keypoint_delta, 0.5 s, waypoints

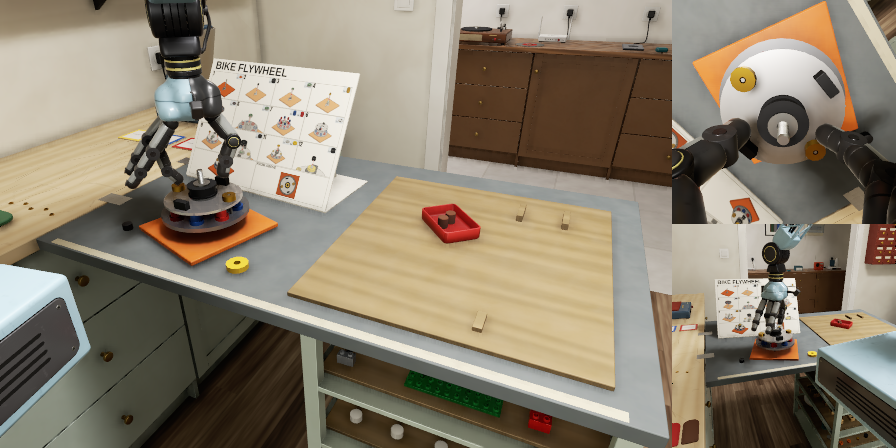R -266 343 856, -1 100 -1, -94 -1 -35, 61, tips 0 -44 176, 30 118 163, 0 41 178, -30 120 161. Camera 474, -1 48 88, 100 2 0

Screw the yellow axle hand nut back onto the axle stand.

R500491501495500497504500500t500500500i500506495m500500500r500504497
